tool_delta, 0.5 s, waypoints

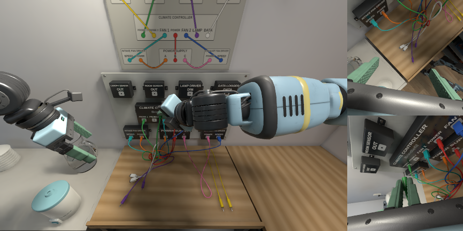R -40 229 350, -55 48 68, 65 76 0, 10. L -268 278 250, 30 93 22, 58 0 -82, 109. Base. Head 0 34. Camera 578, 0 55 83, 100 0 0

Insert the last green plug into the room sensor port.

R527479531500500500490 L500500499500500500500 B500500500 E500500
